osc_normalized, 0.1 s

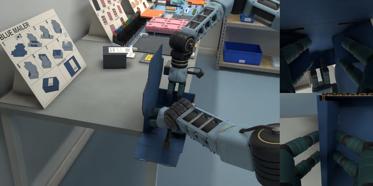R 486 -121 36, 0 1 -100, 3 100 1, 14, tips 19 -13 128, 19 17 130, -19 17 130, -19 -13 129. L 496 55 37, 26 -74 -62, 96 15 23, 43, tips 18 29 131, 19 -30 131, -19 -30 131, -19 30 131. Base. Camera 401 902 592, 19 -86 -47, -97 -24 4

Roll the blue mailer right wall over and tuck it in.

[0.000, 0.000, 0.000, 0.000, 0.000, 0.000, 0.99, 0.000, 0.000, 0.000, 0.000, -0.009, -0.006, 0.000, -0.006, -0.003, 0.000, 0.010, -0.007, 0.000, 0.000, 0.000, 0.000, 0.000, 0.000, -0.16, 0.000, 0.000, 0.000, 0.000, 0.006, -0.002, 0.000, 0.000, 0.000, 0.000, 0.000, 0.000, 0.000, 0.000, 0.000]
